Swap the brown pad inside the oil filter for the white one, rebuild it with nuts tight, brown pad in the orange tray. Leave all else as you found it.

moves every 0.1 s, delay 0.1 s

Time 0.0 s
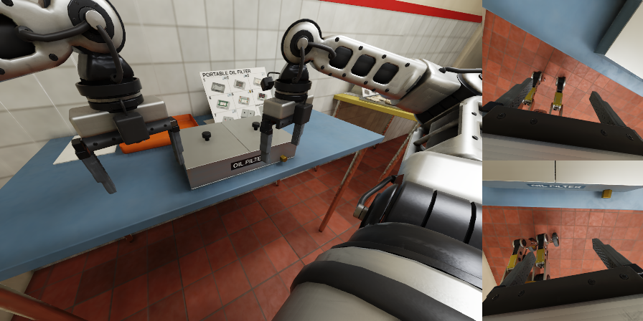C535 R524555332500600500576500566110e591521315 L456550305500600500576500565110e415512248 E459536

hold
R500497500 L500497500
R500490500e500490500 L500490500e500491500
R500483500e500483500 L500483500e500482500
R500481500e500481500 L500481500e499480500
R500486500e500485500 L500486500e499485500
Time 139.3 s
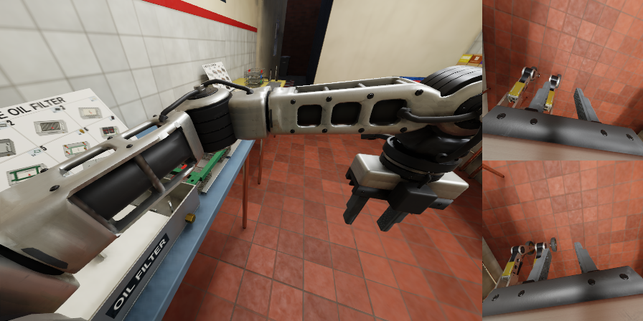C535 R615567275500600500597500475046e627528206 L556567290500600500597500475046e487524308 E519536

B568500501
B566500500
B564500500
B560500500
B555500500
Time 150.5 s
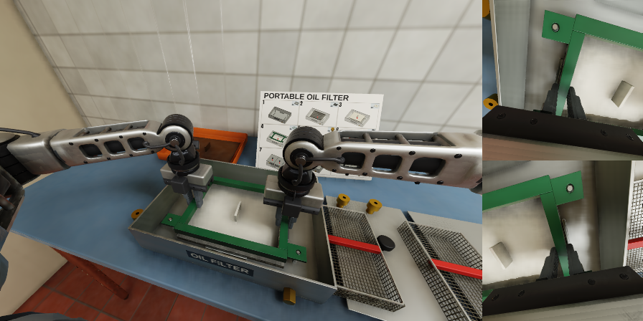C535 R526591305500600499597500474018e590526273 L468591321500600500597500474018e398540301 E519536

hold
R500500500 L499501500
R500503500 L499503500
R499507500 L499507500
R500509499 L499510500
R500506499
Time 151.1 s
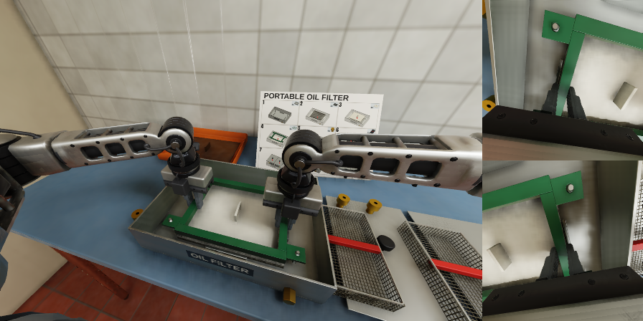C535 R526593305500600499597500474018e590527274 L467592321500600500597500474018e398540300 E519536

L499501500
hold
hold
R500501499500500500528 L500501499499500501528
hold
hold
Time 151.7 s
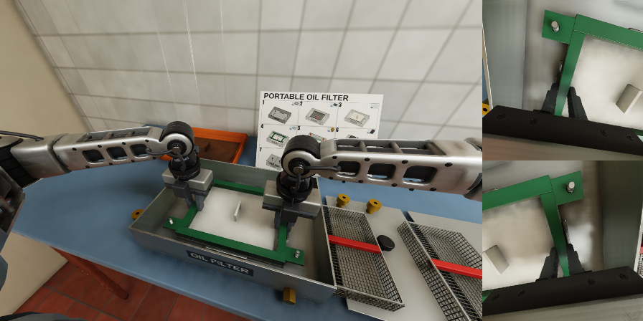C535 R526595306500600500597500474018e590528274 L467595321500600501597500474020e398541300 E519536

L500500500500499500500
R500492500 L500492500
R500477500 L500478500
R503464501500501500500 L499465501500489500500
R508457502500503500500 L497457503500470500500e501483502
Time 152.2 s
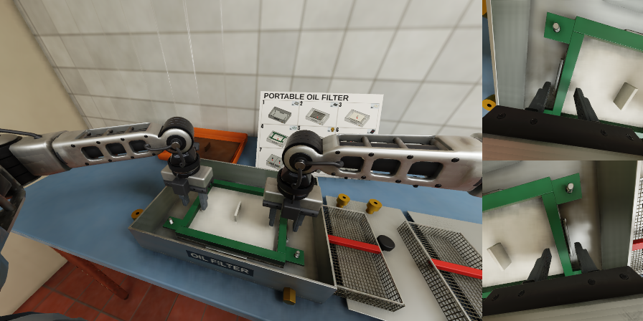C535 R526591305500600500597500474046e590526273 L467591321500600500597500475046e398540301 E519536

R520463504500504500500 L492462509500459500500e498484500
R535477508500504500500 L486477517499459500500e496492498
R548489511499504500500 L481490524499463500500e494498495
R556497513499504500500 L478496528500466500500e494499494
R559500513500504500500 L477499529500467500500e495500496
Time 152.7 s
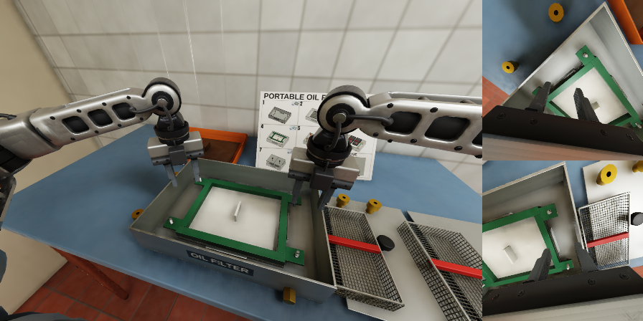C535 R540575309500600500595501468046e599519266 L462575328500600500592500540046e397534300 E519536

R559501513500504499500 L477501529500467500500e496500497
R559500513500505499500 L477501529501467501500e498499499
R559500512500505500500 L476500529501467501500e499499500
R559500512500504500500 L476499529500467500500e500500501
R559500513500504499500 L477500529500467500500e502500503
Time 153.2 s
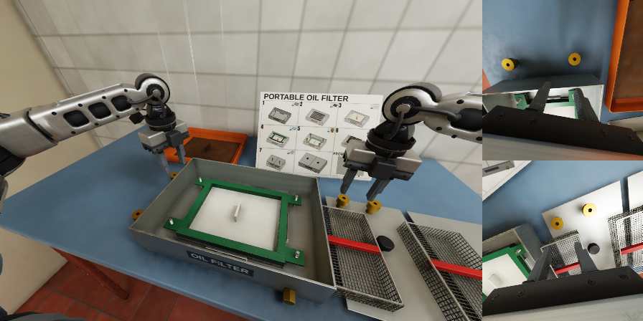C535 R573575316499600500591501460046e611522254 L449575344500600500549500587046e395534298 E519536

R545500511500503499500 L482500522501475500500e502500503
R521500505 L492500510501488500500e501500502
R504500500 Le500500500
L500500500
hold
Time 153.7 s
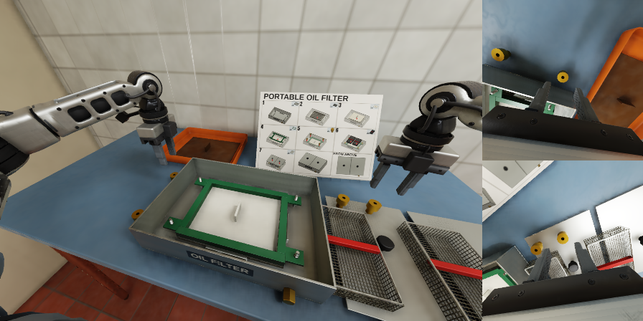C535 R592575320499600500590500456046e613523251 L441575353500600500515500599046e396534299 E519536

R500508501500499500500 L500510500500499501500
R500521501501495500500 L501526500500495501500
R500530500500493500500 L501537500500493500500
R500531500500493500500 L501537500500494500500
R500529500 L500533500
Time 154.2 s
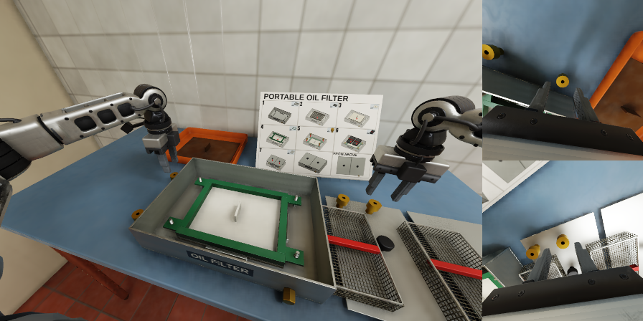C535 R592583320500600500592500462046e614527251 L442585353500600500509500600046e395537298 E519536

R500527500501498500500 L500528500501499500500
R500520500 L500520500
R500509500 L500509500
hold
hold
